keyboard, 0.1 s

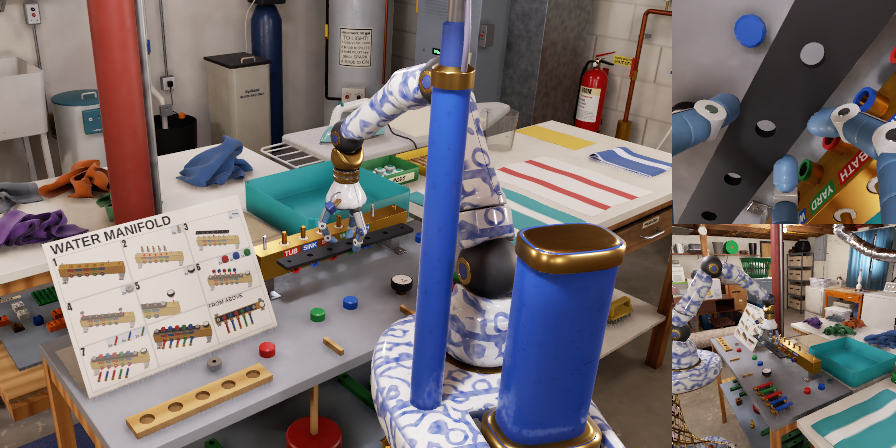R 32 716 1482, 0 100 -1, -61 1 80, 45, tips 0 -40 147, 20 14 145, -22 14 145. Base. Camera 856, 1 41 91, 100 -2 0

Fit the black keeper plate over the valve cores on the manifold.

> a4 r7 w14 x17
